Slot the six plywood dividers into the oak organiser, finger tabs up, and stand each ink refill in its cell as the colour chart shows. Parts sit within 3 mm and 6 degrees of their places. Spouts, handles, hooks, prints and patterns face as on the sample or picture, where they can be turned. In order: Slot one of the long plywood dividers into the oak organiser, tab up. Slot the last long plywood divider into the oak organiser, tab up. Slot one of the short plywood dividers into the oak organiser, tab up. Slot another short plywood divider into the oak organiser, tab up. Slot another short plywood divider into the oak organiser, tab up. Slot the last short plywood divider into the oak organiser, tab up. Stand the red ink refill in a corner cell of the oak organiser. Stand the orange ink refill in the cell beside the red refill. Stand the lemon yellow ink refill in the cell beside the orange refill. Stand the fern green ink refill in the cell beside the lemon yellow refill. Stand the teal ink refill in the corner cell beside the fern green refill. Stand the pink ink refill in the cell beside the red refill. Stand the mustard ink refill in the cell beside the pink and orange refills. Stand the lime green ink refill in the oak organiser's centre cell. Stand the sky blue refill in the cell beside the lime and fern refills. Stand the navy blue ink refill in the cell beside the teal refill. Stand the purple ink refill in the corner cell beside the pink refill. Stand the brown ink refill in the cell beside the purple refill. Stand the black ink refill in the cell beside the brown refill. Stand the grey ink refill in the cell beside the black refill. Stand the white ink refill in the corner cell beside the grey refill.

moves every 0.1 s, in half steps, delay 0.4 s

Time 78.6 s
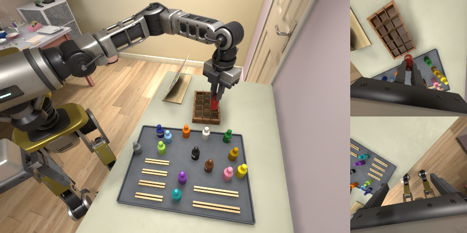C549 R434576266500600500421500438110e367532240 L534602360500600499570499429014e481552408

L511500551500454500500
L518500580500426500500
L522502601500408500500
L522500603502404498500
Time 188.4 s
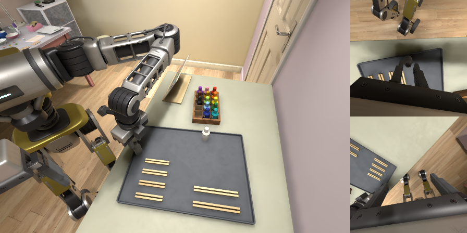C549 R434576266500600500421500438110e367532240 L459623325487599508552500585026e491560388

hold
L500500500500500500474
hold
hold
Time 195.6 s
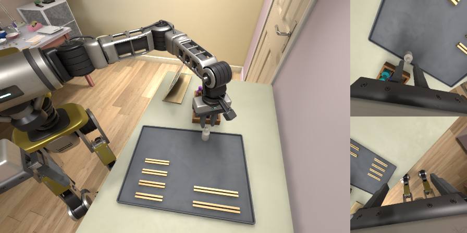C549 R434576266500600500421500438110e367532240 L525618339500600501402500480025e486561400

hold
L502500502
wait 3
L500514500
L500526500
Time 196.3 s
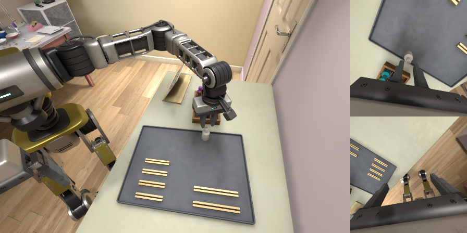C549 R434576266500600500421500438110e367532240 L526618339500600500402500480025e486561400

L502530502
L502528500
L500526500
L498522500
Re498500500 L498514500e500494500
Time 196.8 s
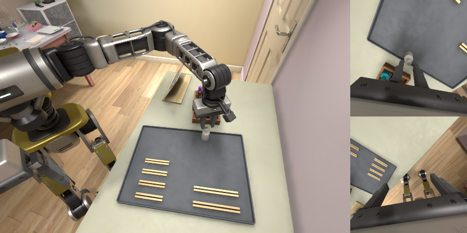C549 R434576266500600500421500438110e367532240 L526621339500600500402500480025e486562400

L500504500
hold
hold
L500500500500500500474
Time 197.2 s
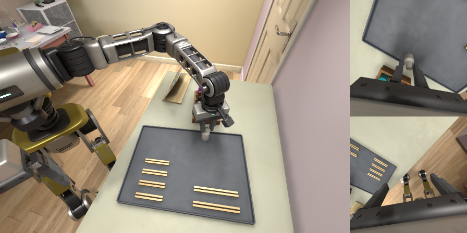C549 R434576266500600500421500438110e367532240 L526626339500600501402500480025e487563399

hold
hold
hold
L500496500
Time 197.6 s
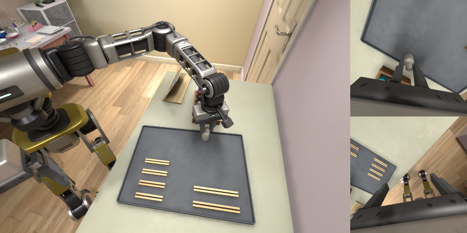C549 R434576266500600500421500438110e367532240 L526627339500600500402500480025e487562399

L500478500
L500454500
L500430500
L500414500500496500500
L499416508500478500500
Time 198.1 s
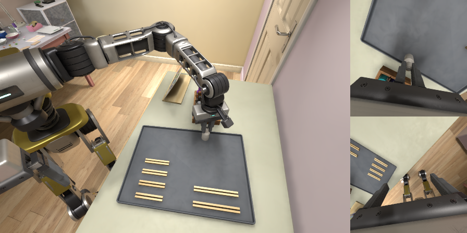C549 R434576266500600500421500438110e367532240 L526627339500600500402500480014e487562399

L496428516500454500500
L496456522500430500500
L495484526500414500500
L495498530500408500500
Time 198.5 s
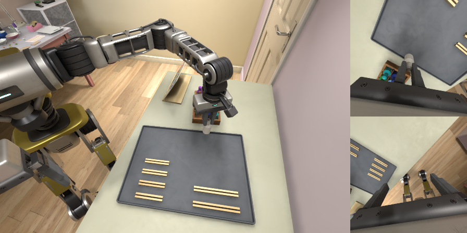C549 R434576266500600500421500438110e367532240 L526613339500600500402500479014e486560400

L493500529500406500500
L493500527500406500500
L495500530502406500500
L495500530500408500500
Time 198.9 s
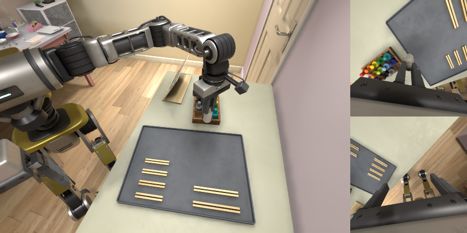C549 R434576266500600500421500438110e367532240 L525602344500600500423500436014e485560403

L493500527500408500500
L493500529500406500500
L495498530500406500500
L495500530500406500500
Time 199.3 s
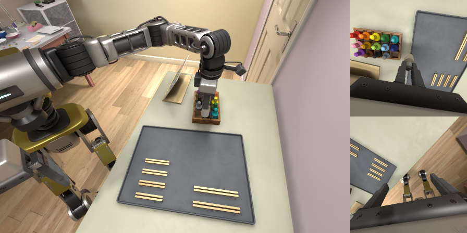C549 R434576266500600500421500438110e367532240 L524602350500600500484500401014e482562408

L493500527500406500500e486512517
Re500504500 L493500527500406500500e487514515
L495500528500410500500e485512513
L496510522500428500500e487508515
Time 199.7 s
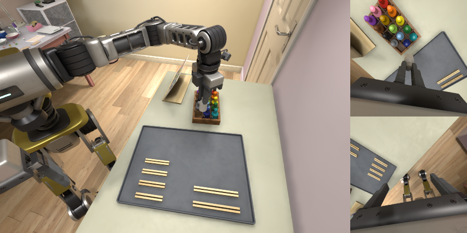C549 R434576266500600500421500438110e367532240 L522602357500600499551499414014e479563412

L496520516500452500500e489508511
L499516508502476502500
L500506502500492500500
L500500500500498500500
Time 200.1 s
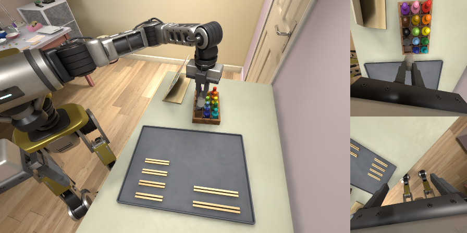C549 R434576266500600500421500438110e367532240 L521602363500600499594499467014e475566416

hold
L500500498
L500504498
L500520500
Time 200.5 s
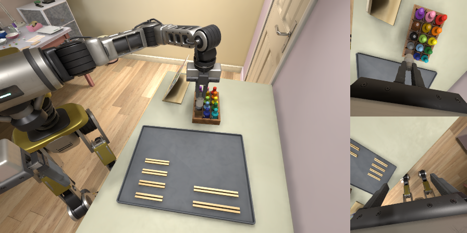C549 R434576266500600500421500438110e367532240 L521605365500600500599500490014e474567418

L500538502498498500500
L500546502
L500544502
L500540500
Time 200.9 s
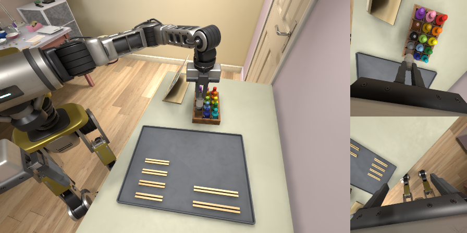C549 R434576266500600500421500438110e367532240 L521605365500600500600500490014e474567418

L500538500
L500536500
L500534500
L500528500
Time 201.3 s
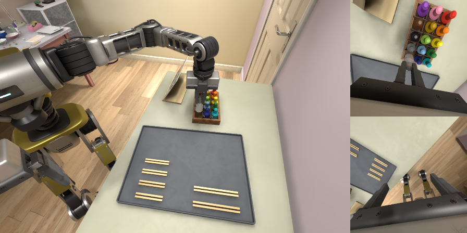C549 R434576266500600500421500438110e367532240 L521614365500600499600500491014e473567419

L500520502
L500510500
L500504500
hold
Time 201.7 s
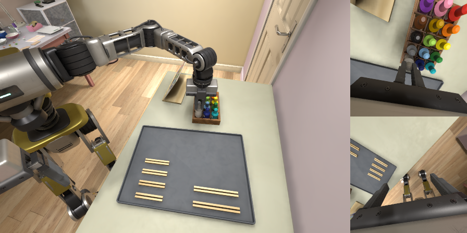C549 R434576266500600500421500438110e367532240 L521623365500600499600500491014e472567419

hold
L500500500500500500512
hold
hold
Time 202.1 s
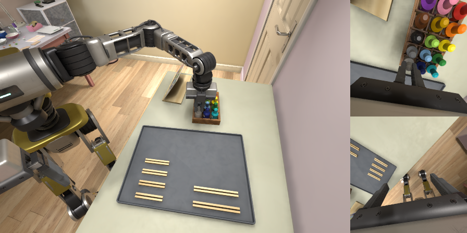C549 R434576266500600500421500438110e367532240 L521625365500600499600500491014e472567419

hold
L500496500
L500480500
L500462500
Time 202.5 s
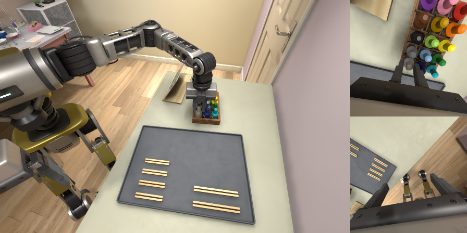C549 R434576266500600500421500438110e367532240 L521626365500600499600500491026e472567419

L500456500
L500460500
L500476500
L500492500
hold
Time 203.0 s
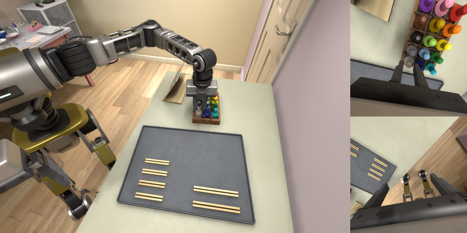C549 R434576266500600500421500438110e367532240 L521621365500600499600500491026e472567419

hold
L489486505500500500540
L477470510500500500540e489512509
L462450516502500500540e485518513
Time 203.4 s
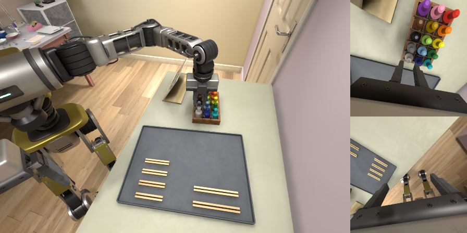C549 R434576266500600500421500438110e367532240 L521616365500600499600500491026e473567419

L454436522502500500540e480516516
L450430523500500500527e478498520
L450432521e480486518
L460448516e485486515
